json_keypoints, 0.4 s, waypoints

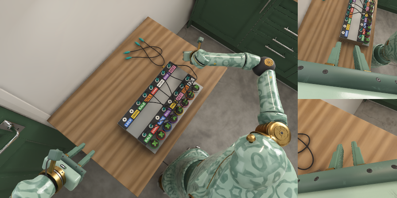R 657 -341 80, 52 -37 -77, -57 -82 2, 20. L 511 370 370, 19 -69 -70, -96 -27 -1, 30. Base. Camera 367 263 1030, 22 -24 -95, -64 -77 5
{"right": {"points": [594.5, -296.1, 172.2, 668.1, -324.2, 79.5, 645.1, -357.5, 80.2]}, "left": {"points": [487.3, 452.2, 453.7, 486.5, 363.2, 369.4, 534.6, 376.5, 369.7]}, "base": [0.0, 0.0, 0.000]}

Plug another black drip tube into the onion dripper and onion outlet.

{"right": {"points": [594.4, -297.9, 171.7, 668.0, -325.8, 79.0, 645.1, -359.1, 79.5]}, "left": {"points": [487.1, 449.9, 454.6, 486.3, 361.1, 370.2, 534.4, 374.4, 370.5]}, "base": [1.2, -65.5, 0.116]}
